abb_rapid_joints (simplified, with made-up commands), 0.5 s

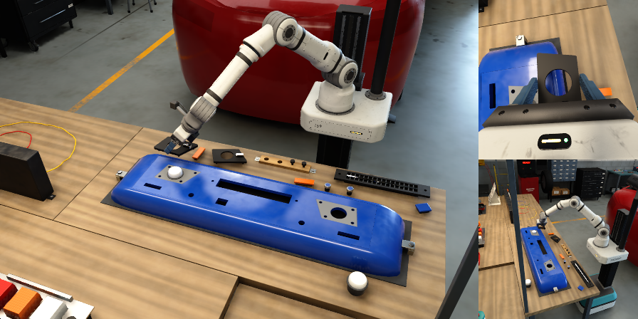R joints 34 47 82 -50 43 -85, 573 -490 136, -4 -60 -80, -100 7 0, 79. Torso joints 544. Base. Camera 1667 211 1060, -73 -30 -62, -36 93 -2
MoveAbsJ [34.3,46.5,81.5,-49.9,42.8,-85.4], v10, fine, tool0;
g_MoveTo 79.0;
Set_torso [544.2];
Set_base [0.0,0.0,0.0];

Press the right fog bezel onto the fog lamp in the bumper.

MoveAbsJ [28.4,48.6,77.9,-48.5,45.2,-85.4], v150, fine, tool0;
g_MoveTo 66.0;
